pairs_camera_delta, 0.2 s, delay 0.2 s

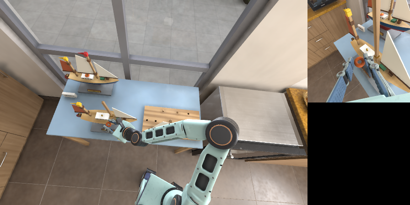R -266 131 833, -73 -13 67, 51 -76 40, 32. Base. Camera 1076, 8 -42 -91

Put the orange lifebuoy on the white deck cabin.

position x=-61 y=-23 z=+30 rotation rx=-2.0 ry=+7.7 rz=+15.2 grip=-32 | base forward=+0 left=+0 turn_left=+0.0
